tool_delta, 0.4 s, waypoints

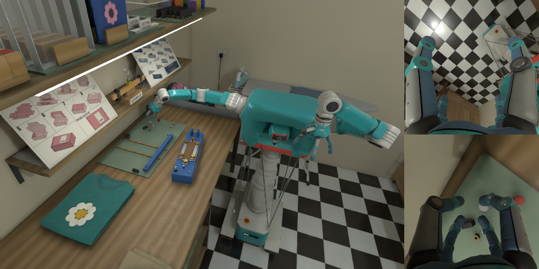R -338 869 1434, -53 82 20, 71 56 -43, 35, tips 0 -24 123, 24 0 123, 0 24 123, -24 0 123. L 489 609 781, 0 100 -1, -95 0 33, 126, tips 0 73 123, 73 0 123, 0 -73 123, -73 0 123. Base. Camera 1773, 2 58 81, 100 -4 0

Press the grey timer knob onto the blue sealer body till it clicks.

R503529539449509500501t500500500i500500500m500500500r500500500 L500500500500500500500 B500500500
